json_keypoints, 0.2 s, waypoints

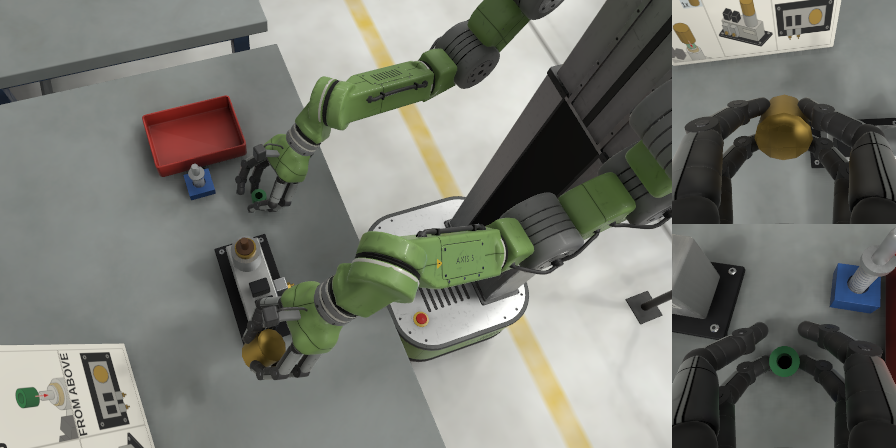R 564 -91 27, 63 14 -77, 22 -98 0, 27, tips 18 -22 147, 18 21 147, -18 20 146, -18 -20 146. L 632 229 187, 62 2 -79, -4 -100 -6, 24, tips 19 19 145, 18 -20 146, -18 -21 145, -18 21 145. Base. Camera 652 389 966, -21 -37 -91, -94 33 9
{"right": {"points": [489.0, -107.8, 119.3, 559.2, -68.3, 27.3, 569.4, -113.7, 27.4], "thumb": [18.4, -21.7, 146.5], "index": [18.4, 20.9, 146.7], "middle": [-18.4, 20.0, 146.3], "ring": [-18.4, -19.7, 146.2]}, "left": {"points": [558.0, 226.7, 281.2, 631.0, 207.3, 185.4, 632.7, 251.0, 187.9], "thumb": [19.3, 19.4, 144.9], "index": [18.4, -20.4, 145.6], "middle": [-18.4, -20.8, 145.3], "ring": [-18.4, 20.7, 145.5]}, "base": [0.0, 0.0, 0.000]}

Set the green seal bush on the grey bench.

{"right": {"points": [488.7, -108.2, 119.8, 557.5, -61.9, 27.9, 570.7, -120.7, 28.0], "thumb": [18.4, -28.3, 146.5], "index": [18.4, 28.0, 146.7], "middle": [-18.4, 25.0, 145.3], "ring": [-18.4, -24.7, 145.2]}, "left": {"points": [557.5, 226.7, 282.2, 630.8, 214.8, 186.8, 631.9, 243.5, 188.5], "thumb": [17.5, -11.7, 127.9], "index": [21.4, 26.6, 114.6], "middle": [-14.4, 24.2, 116.3], "ring": [-14.4, -25.3, 115.5]}, "base": [0.1, 0.0, 0.000]}
